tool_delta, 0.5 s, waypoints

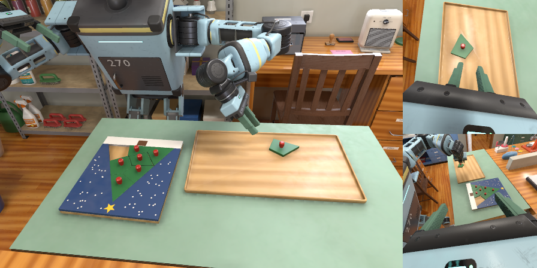R -476 250 788, 82 51 -26, -22 -13 -97, 110. L 140 493 669, 61 77 -19, -30 0 -95, 32. Base. Camera 593, -3 61 79, 100 4 0

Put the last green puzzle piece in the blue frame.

R500500500 L542474569519500475500 B500500500
